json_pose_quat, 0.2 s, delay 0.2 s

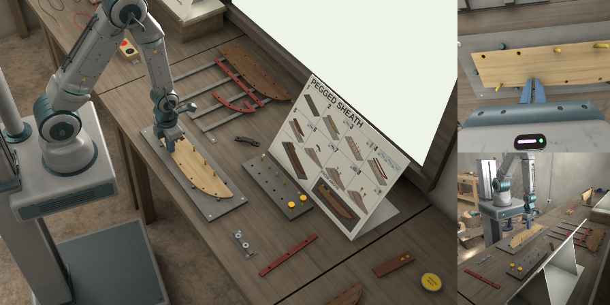R 368 20 833, 0 0 -100, 22 -98 0, 5. Base. Camera 128 -1191 2190, 23 62 -75, 94 -35 -1
{"arm": {"position": [0.368, 0.020, 0.833], "rotation": [0.001, 0.994, 0.110, -0.002], "gripper": 0.005}, "base": [0.000, 0.000, 0.000]}

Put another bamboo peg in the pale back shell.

{"arm": {"position": [0.368, 0.020, 0.834], "gripper": 0.022}}
